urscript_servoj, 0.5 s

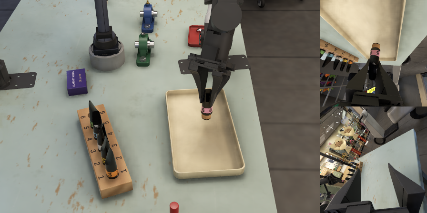R joints -67 -11 155 57 16 107, 278 -365 122, 85 47 -25, 24 -76 -61, 75. L joints 11 -29 139 33 78 -15, 305 227 86, 53 -31 -79, 50 87 -1, 21. Camera 972 61 681, -74 7 -67, 11 99 -2
servoj([-1.1688, -0.1861, 2.7036, 1.0001, 0.2729, 1.8618]) # right
rq_move(0) # right
servoj([0.1944, -0.4994, 2.4298, 0.5732, 1.3637, -0.2596]) # left
rq_move(182) # left

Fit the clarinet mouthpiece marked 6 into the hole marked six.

servoj([0.4263, -0.4480, 2.3574, 0.5859, 1.4041, -0.2100]) # left
rq_move(199) # left
